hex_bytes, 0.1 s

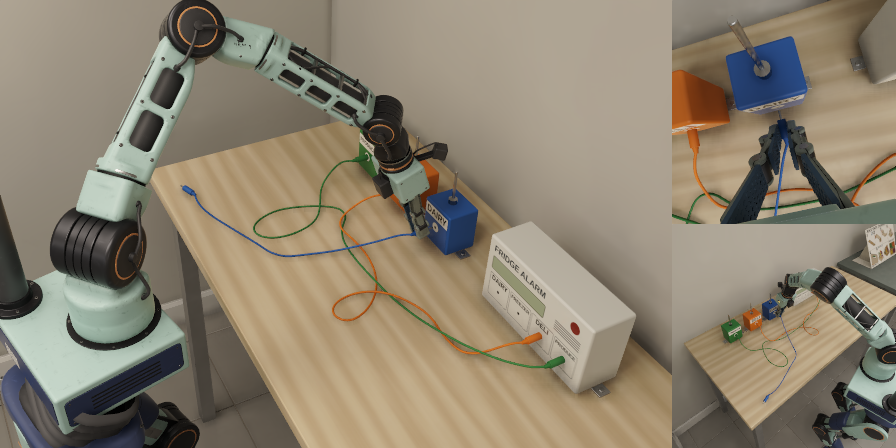R 176 988 1239, 30 94 15, 46 0 -89, 12. Base. Camera 1052, 1 62 78, 100 -2 0

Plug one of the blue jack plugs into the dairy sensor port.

81F7F980E800800800FFF800800800
